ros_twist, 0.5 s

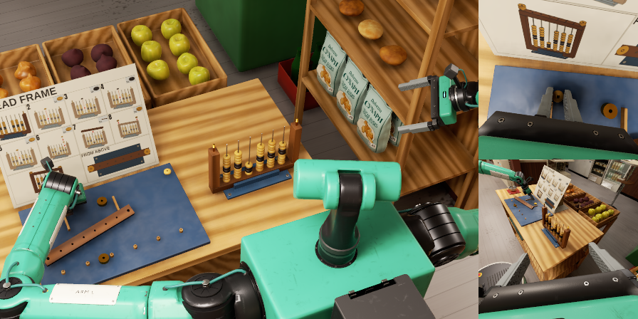R 413 -374 360, 51 70 -50, 86 -45 25, 110. L 672 452 27, 44 -1 -90, -2 -100 0, 20. Base. Camera -590 475 1588, 61 -25 -75, -36 -93 2

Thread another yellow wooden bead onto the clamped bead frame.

right_twist: {linear: {x: 0.000, y: 0.000, z: 0.000}, angular: {x: 0.00, y: 0.00, z: 0.00}}
right_gripper: {position: 0.110}
left_twist: {linear: {x: 0.011, y: -0.094, z: 0.110}, angular: {x: 0.00, y: 0.00, z: -0.19}}
left_gripper: {position: 0.017}
cmd_vel: {linear: {x: 0.000, y: 0.000}, angular: {z: 0.000}}
